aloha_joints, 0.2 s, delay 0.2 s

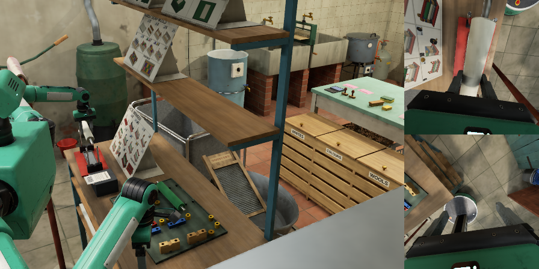R joints 71 53 -52 116 -91 115 -121, 506 -278 1186, 0 0 -100, 0 -100 0, 110. L joints 78 130 -95 92 98 -76 -108, 96 814 1059, -1 -1 -100, -93 -38 1, 39. Torso joints 751. Base. Camera 621 -1097 1957, 5 90 -44, 100 -5 0
[1.358, 2.271, -1.664, 1.599, 1.705, -1.321, -1.881, 0.36, 1.231, 0.916, -0.904, 2.025, -1.590, 2.011, -2.106, 1.00, 0.751, 0.000, 0.000, 0.000]

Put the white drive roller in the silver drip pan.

[1.421, 2.226, -1.843, 1.570, 1.671, -1.190, -1.874, 0.27, 1.231, 0.917, -0.904, 2.025, -1.589, 2.011, -2.107, 1.00, 0.751, 0.000, 0.000, 0.000]
